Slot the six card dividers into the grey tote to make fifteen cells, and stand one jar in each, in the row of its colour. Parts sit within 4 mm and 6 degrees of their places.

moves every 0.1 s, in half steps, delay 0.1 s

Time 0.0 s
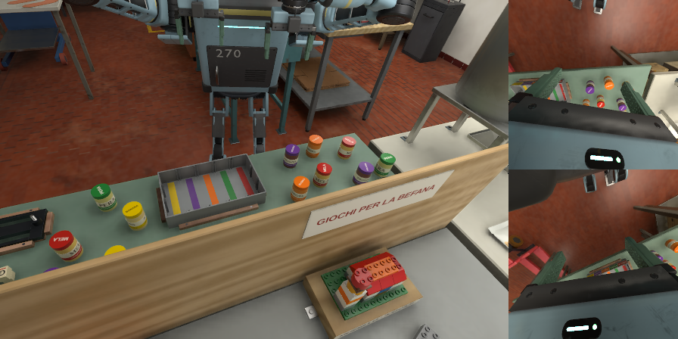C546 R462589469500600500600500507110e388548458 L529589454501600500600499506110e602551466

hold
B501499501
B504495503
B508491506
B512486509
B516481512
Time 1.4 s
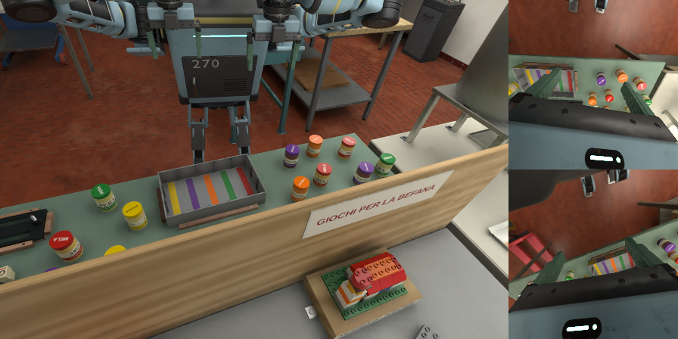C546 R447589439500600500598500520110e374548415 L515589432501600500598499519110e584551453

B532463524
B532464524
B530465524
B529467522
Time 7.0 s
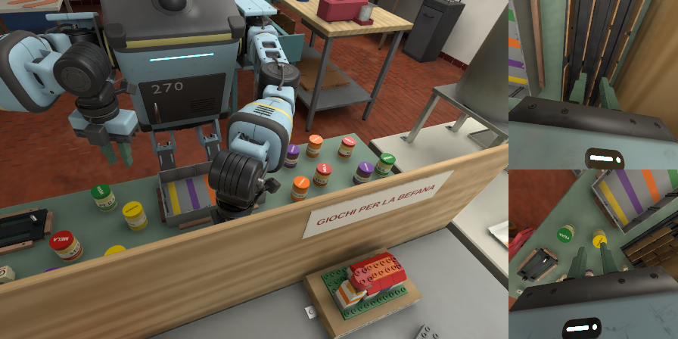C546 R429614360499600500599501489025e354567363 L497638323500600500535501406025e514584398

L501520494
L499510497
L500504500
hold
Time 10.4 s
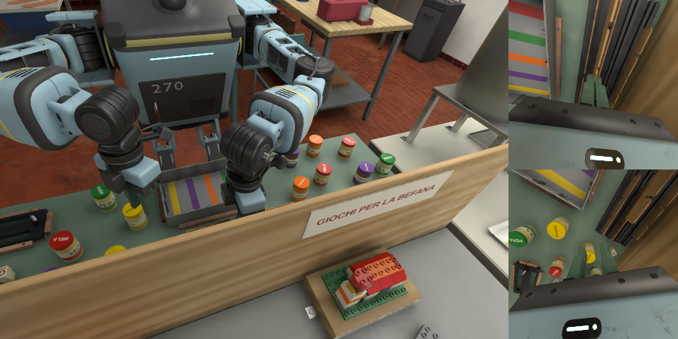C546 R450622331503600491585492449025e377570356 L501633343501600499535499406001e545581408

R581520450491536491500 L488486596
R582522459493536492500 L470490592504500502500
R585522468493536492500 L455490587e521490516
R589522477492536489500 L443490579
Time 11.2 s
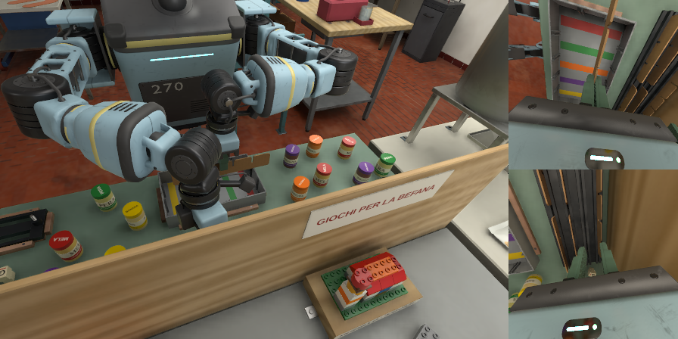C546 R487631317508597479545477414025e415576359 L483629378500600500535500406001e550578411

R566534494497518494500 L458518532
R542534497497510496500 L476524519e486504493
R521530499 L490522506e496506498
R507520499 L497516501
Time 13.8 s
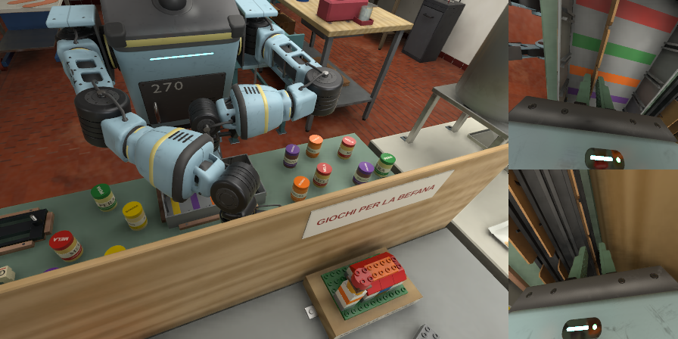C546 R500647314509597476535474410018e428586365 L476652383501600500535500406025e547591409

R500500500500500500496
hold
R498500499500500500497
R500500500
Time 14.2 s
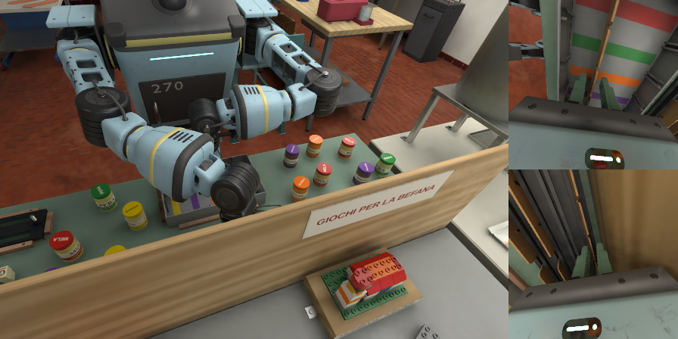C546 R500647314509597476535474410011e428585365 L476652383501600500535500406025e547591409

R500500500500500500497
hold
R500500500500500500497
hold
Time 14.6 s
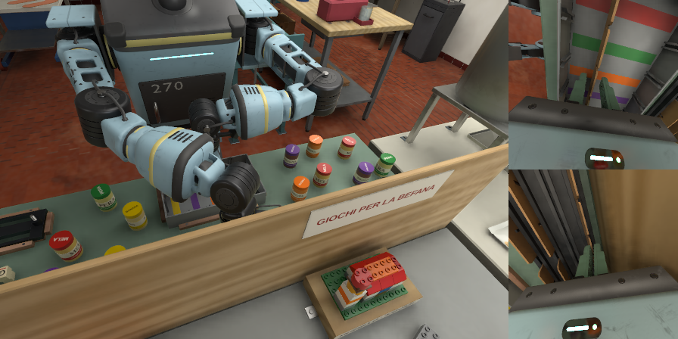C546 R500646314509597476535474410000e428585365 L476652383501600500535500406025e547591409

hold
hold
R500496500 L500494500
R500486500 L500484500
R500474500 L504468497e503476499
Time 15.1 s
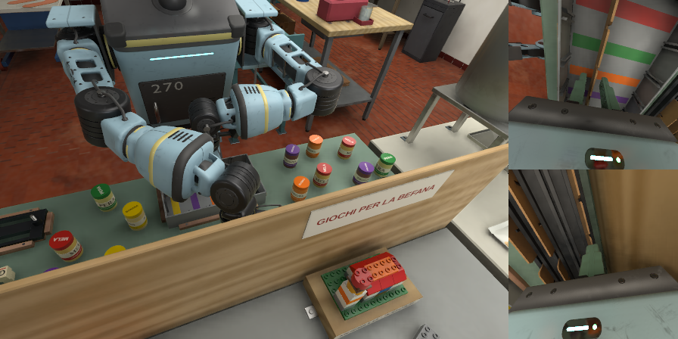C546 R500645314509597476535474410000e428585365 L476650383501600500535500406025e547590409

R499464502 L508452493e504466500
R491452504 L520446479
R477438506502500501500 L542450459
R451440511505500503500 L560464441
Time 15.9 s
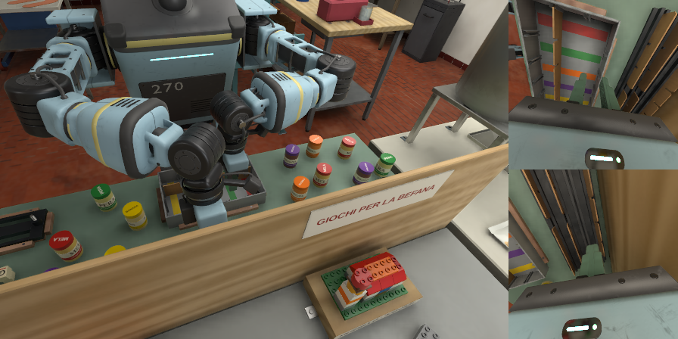C546 R479627319507598481535480408000e403573356 L496635363500600501535501406025e553582413

R394496539511500506500 L576498424
R410496555509500505500e404488497 L566506435498500499500
R433496571510500503500e427486502 L556514446
R464496585510500503500 L537520463
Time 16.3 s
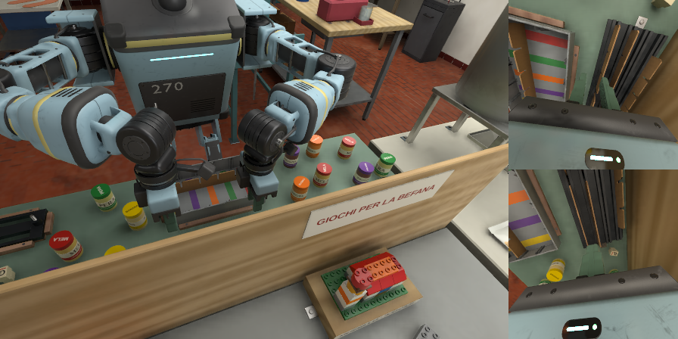C546 R460626331505599488535487407000e382571355 L510636349500600501535501406025e553582413

R498498598509500505500 L519524481
R529498601509500505500 L507522495
R550496598511502506500 L503514499
R561498595511502506500
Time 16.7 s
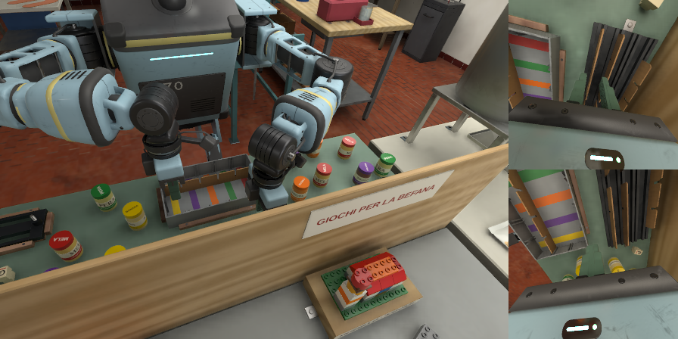C546 R464625351502600494535494406000e386569355 L513640347500600500535500406025e552584412

R565502591510500503500 L500502500
R560508579508500502500
R550516564e557502507
R533522544e542504506
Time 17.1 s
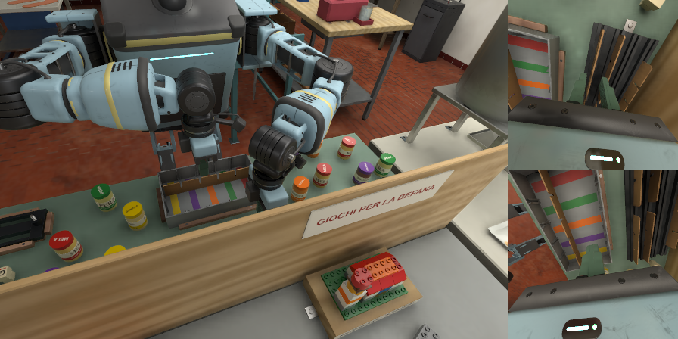C546 R476626369500600499534499406000e401570357 L513641347500600500535500406025e552585412

R517524524e521510502
R507522508503500499500e509510500
R502514501
R500508500
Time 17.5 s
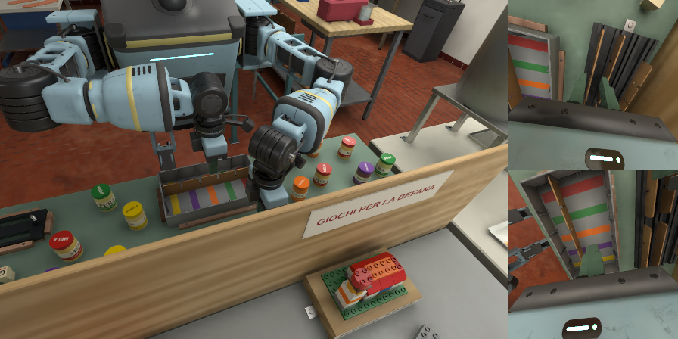C546 R479631372500600500534500406000e404571357 L513640347500600500535500406025e552585412

hold
hold
hold
R489498494500500500526 L497498494
R474496489 L494496486498500499500
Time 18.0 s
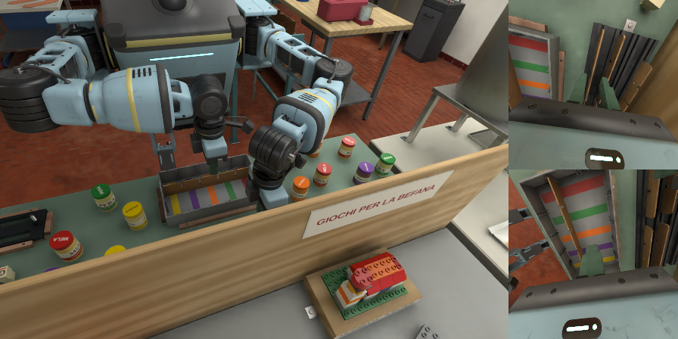C546 R478631372500600500534500406000e403571357 L513640347500600500535500406025e552585412

R451490481 L487494473494500499500
R430486475 L483492459490500497500
R411482467 L477490445487500495500
R398482462 L472488433483500493500
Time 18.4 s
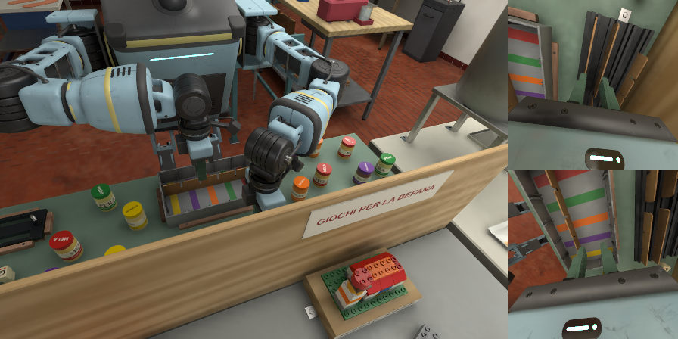C546 R467629367500600500534500406026e388571355 L510639340502600495535495406025e546584408

R394480460 L471488426481500493500
R394480460e392492516 L470488423481500493500e435488473
R394480460 L473494432481500493500
R394480461 L476498442485500494500
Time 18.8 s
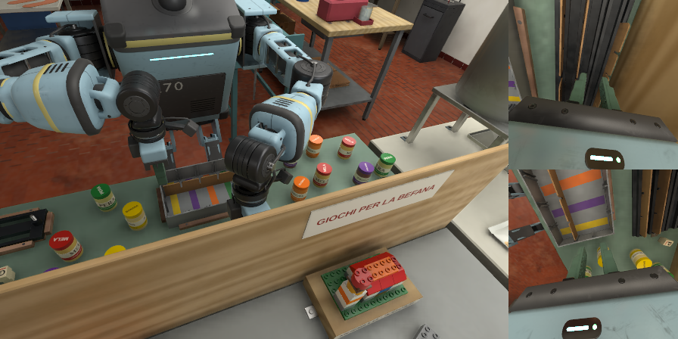C546 R444624359501600500534500406026e364570358 L504637324507598482534481408025e532582402

R394480460 L484508458490500497500
R394482460 L488514471
R393484462e413506545 L494516486
R395488463e421508547 L498514495498500499500
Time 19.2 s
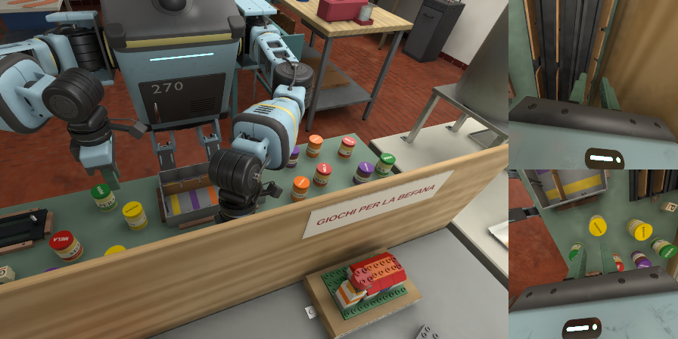C546 R421620350500600500534500406026e344572367 L501638316509597477534475409025e524584400

R409496466e438510542 L500510500
R426504473e453514534 L502506501
R453514482e470510523
R478522491 L500504500
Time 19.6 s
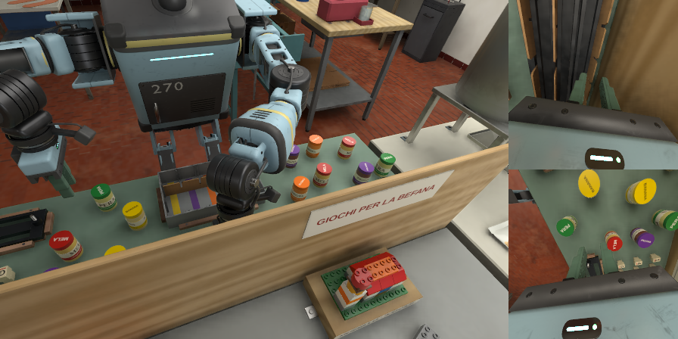C546 R403620344500600500534500406026e333574375 L501640316509597476534474409025e524585400

R493518496
R498512499
hold
hold
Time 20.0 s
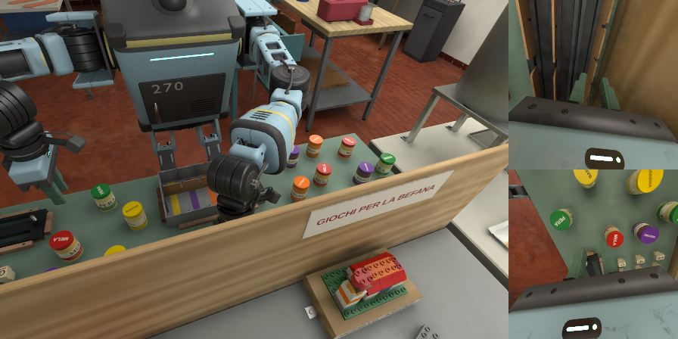C546 R401623343500600500534500406026e332575375 L501640315509597476534474409025e524585400

hold
L502510496
L505520494
L505532491
L505534491500502500500
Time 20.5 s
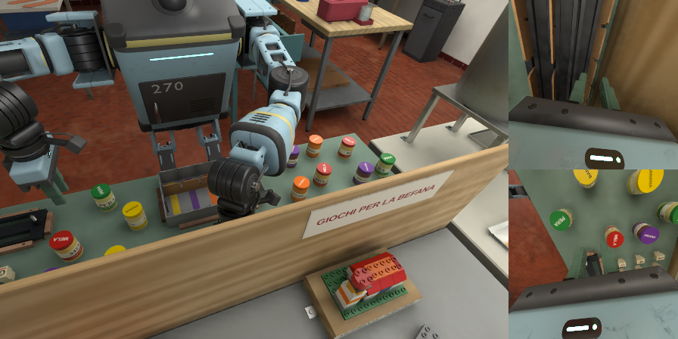C546 R401623343500600500534500406026e332575375 L501643315509597476534474409025e523587400

L503528495
L502514496
hold
hold
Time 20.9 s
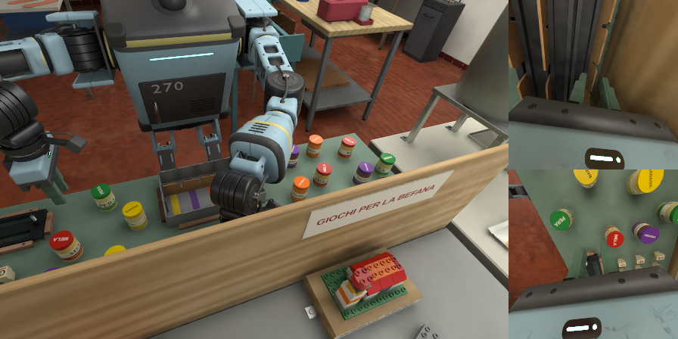C546 R401623343500600500534500406026e332575375 L502648314509597475533474409025e521589399

L501502498
hold
hold
L501502498502500501496
hold
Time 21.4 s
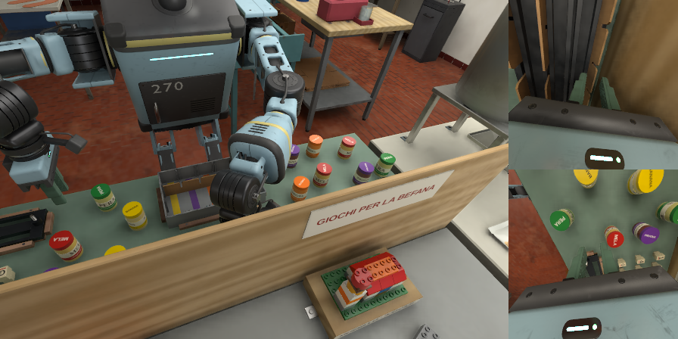C546 R401623343500600500534500406026e332575375 L502648313509596475533473410025e521589399

L500502500502500501496
hold
L500500500502502501496
hold
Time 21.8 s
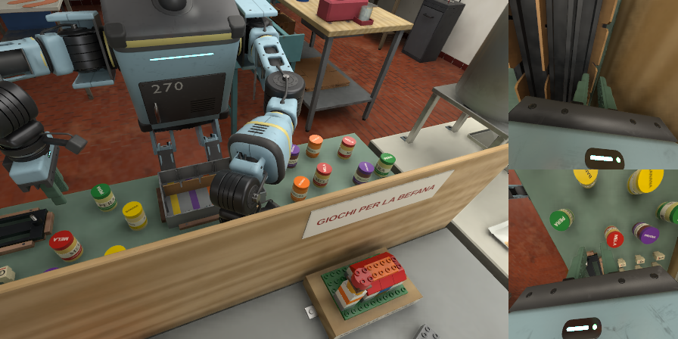C546 R401623343500600500534500406026e332575375 L502648313509596475534473410013e522589399

L501500498502500501497
hold
L501500498502500501497
hold
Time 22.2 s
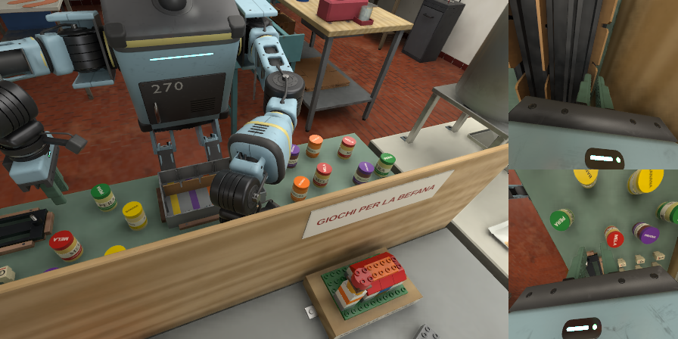C546 R401623343500600500534500406026e332575375 L502648314509596475534474410007e521589399

L501502498502502501497
hold
R502502496 L505500494498500499500
R507502490 L504492493
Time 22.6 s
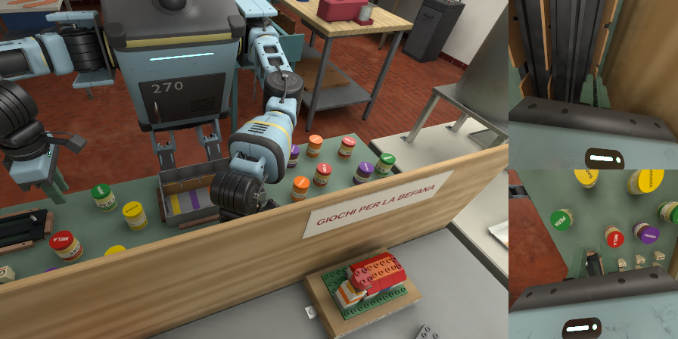C546 R401623344500600500534500406026e332575375 L501648314508597477533476409003e521589399

R516504486 L504482493
R531506476 L506466492496500498506
R545508462 L507456495
R560512450 L506450514e545466510
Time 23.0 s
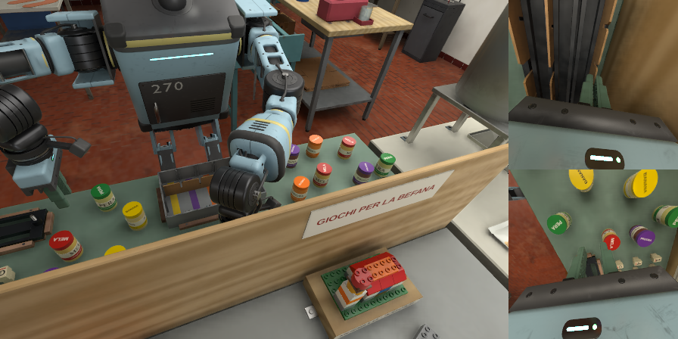C546 R406624340500600500534500406026e338575370 L501644314508597477534476409002e522586399

R570514444 L499456549500500500506e571464519
R577514448 L499464580504500502500
R580512454 L496474599507500504500
R587514462 L486480608513500505500
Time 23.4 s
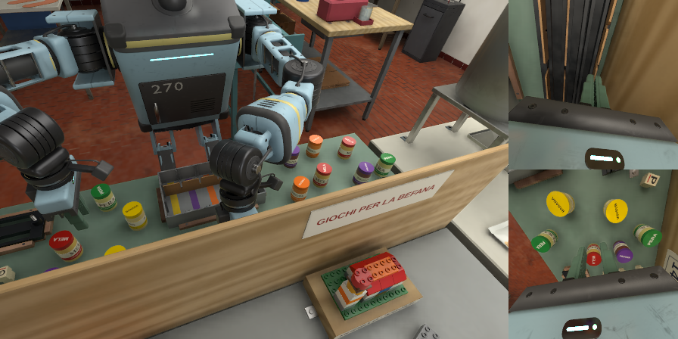C546 R419627329500600500534501406026e350575363 L501636323509597476533475409002e534581403

R593516474e587498471 L476482611518500505500e551484527
R594516488e586498477 L463482609520500506500e535484520
R597514501e586500482 L455480607520500506500e522488514
R596516514 L444482602520498506500e510490507
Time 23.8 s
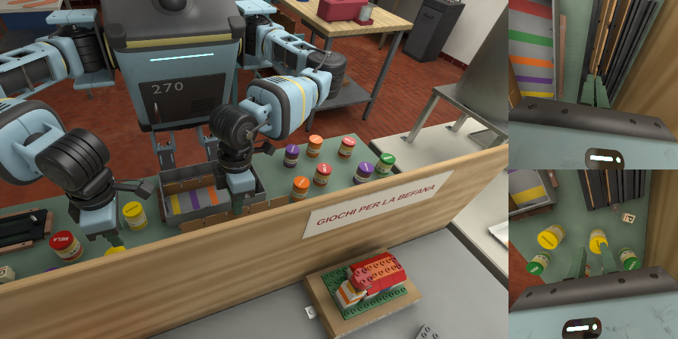C546 R438630323500600501534501406026e369575356 L496632346505599486534485407001e547578409

R592516523 L440486593518498505500
R589518528 L441494578515500506500
R580522528 L452508561512500504500
R563526522 L469520538
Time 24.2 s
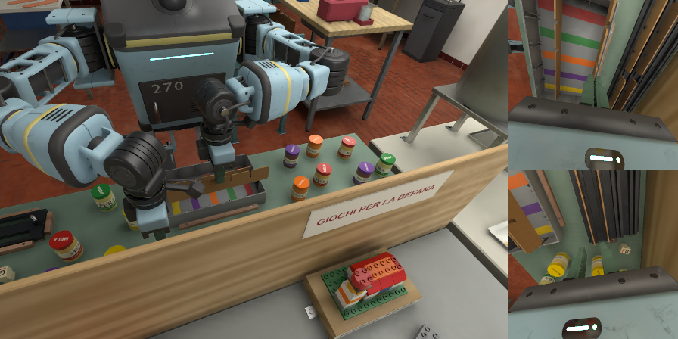C546 R460634328500600500534500406026e391577354 L483629367501600498535498406001e546578409

R544528516 L486524518
R522528509 L495520504
R510524503 L498512499
R500518500
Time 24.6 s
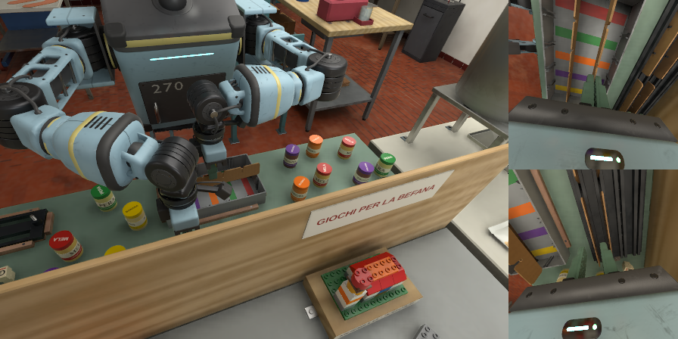C546 R469640331500600500534500406026e396580355 L480634371501600500535500406001e546580409

R498510499 L500502500
hold
R500500500
hold
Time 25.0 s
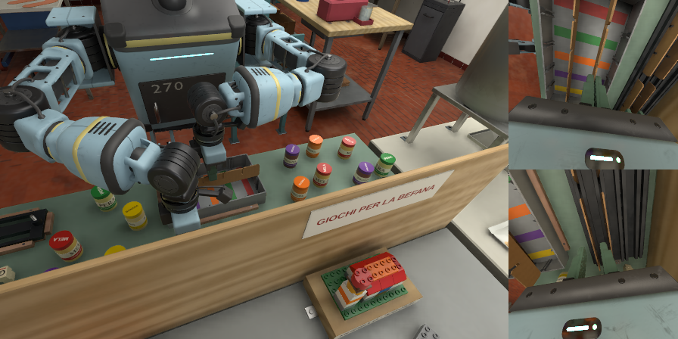C546 R469642331500600500534500406026e396581355 L480634371501600500535499406001e546580409

hold
R499506502 L499508502502500501500
R499516502500498500500 L499518502
R499530502 L502536501
R500538500500498500500 L500546500
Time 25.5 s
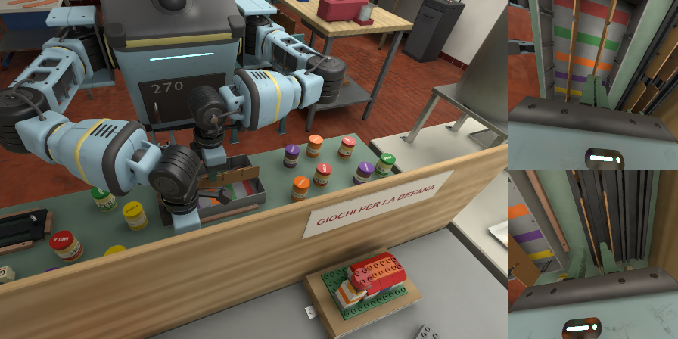C546 R468645332500600500535500406026e396582355 L480638371501600501535500406001e546583409

R500536500 L500550500e502522501
R500526500 L500546500499500502500e502518501
R500516500 L500534500
R500510500 L499524502
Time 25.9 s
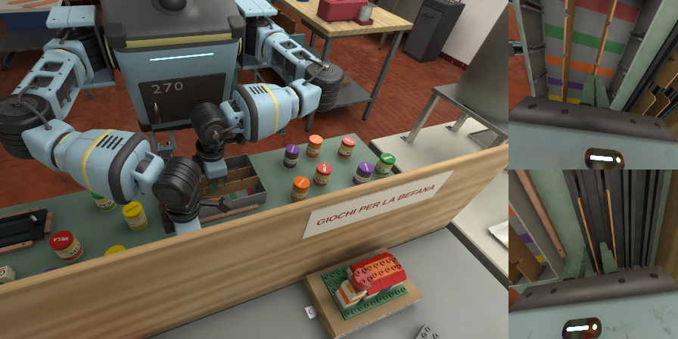C546 R468651332500600500536500407026e396585355 L480648371500600501535500406001e546587409

hold
R500502500 L502506501
hold
hold
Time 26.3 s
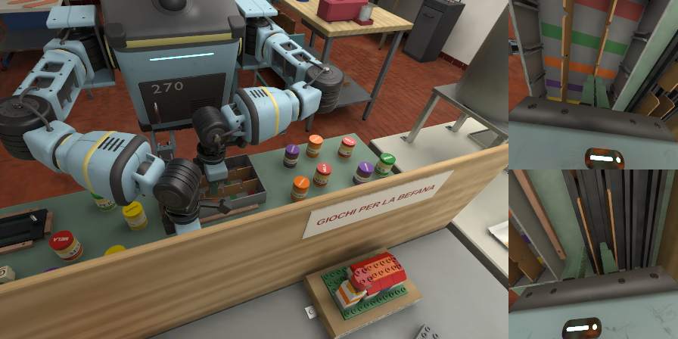C546 R469652332500600500536500407026e396586355 L480649371499600500535500406001e547588409

hold
hold
hold
hold
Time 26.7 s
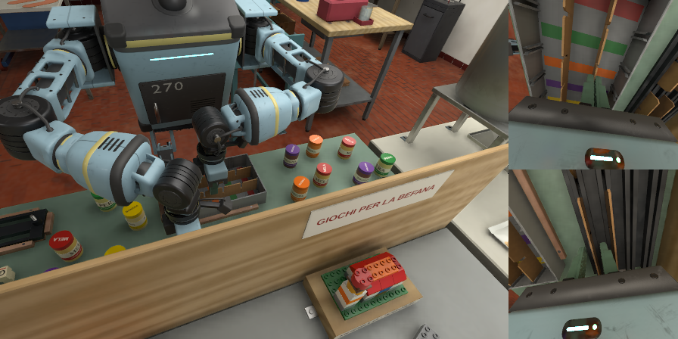C546 R469652332500600500536500407026e396586355 L480649371499600500535500406001e547588409

hold
hold
hold
hold
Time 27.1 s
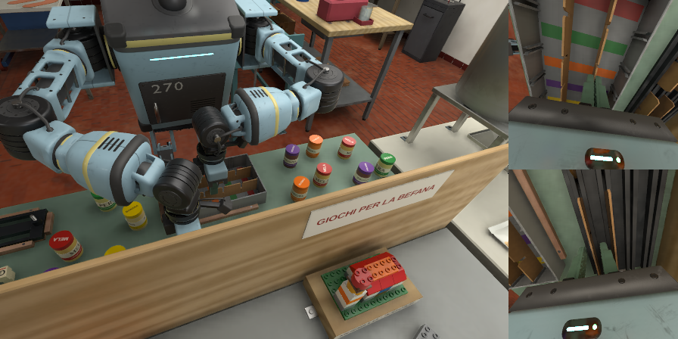C546 R469652332500600500536500407026e396586355 L480649371499600500535500406001e547588409

hold
R500500500500500500474 L502504501502500496524
hold
hold
hold
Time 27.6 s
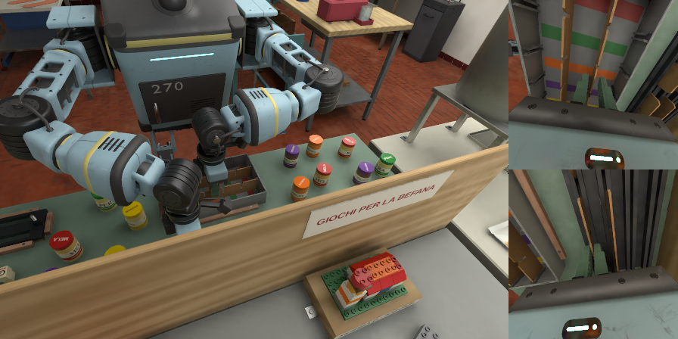C546 R469652332500600500536500407001e396586355 L480649371500600501535500406025e546588409

hold
R500492500 L500492500
R500482500 L500482500
R501464503500496500500 L512470504
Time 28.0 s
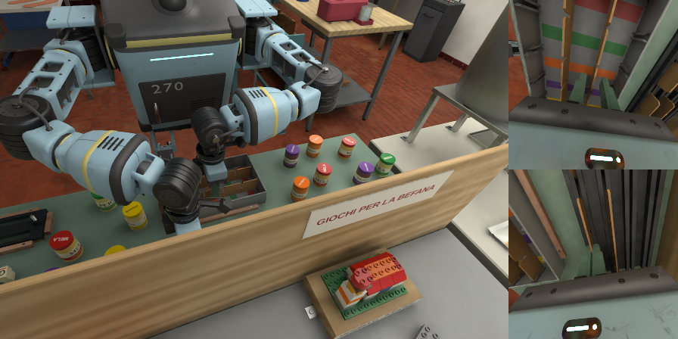C546 R469650332500600500536500407001e396585355 L480647371501600501535500406025e546587409

R500452504500490500500 L528462510
R502450514500480500500 L552464521
R501462521500470500500 L577472529
R501472528500464500500 L595482529e577486560
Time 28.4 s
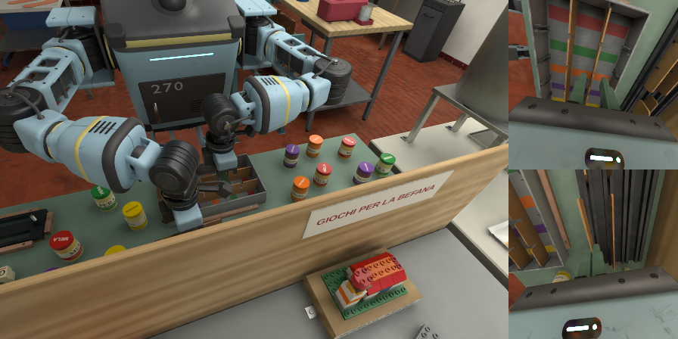C546 R469641334500600500546500411001e395581355 L488641374501600500535500406025e552584412

R502480530500462500500 L601486523e572488565
R501484532500462500500 L591488503e555492554
R500486534502462501500 L575488478500502500500e533494536
R500488534502462501500 L553486446
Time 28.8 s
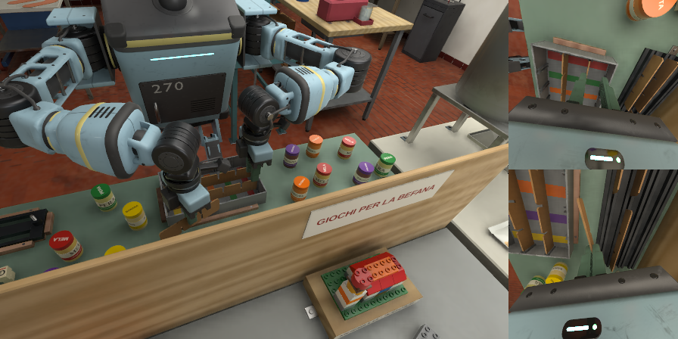C546 R469637341500600500571500430001e393578354 L510637376500600501535501406025e568582426

R500490534500462500500 L529486418
R498494535500462500500 L510492404
R499492533500462500500 L498496400498500499500
R501492537500462500500e502488501 L493504410
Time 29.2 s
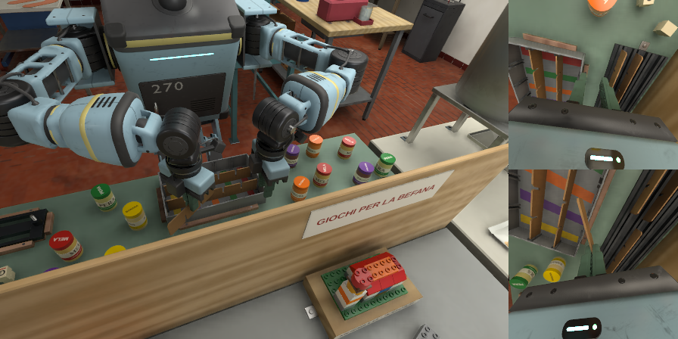C546 R469635348500600500586500450001e392577355 L514635360500600501534501406025e563582421

R503494538502462501500 L491514430
R501496537502462501500 L495522454
R501496537500464500500 L498526478
R500496538500462500500 L498522495
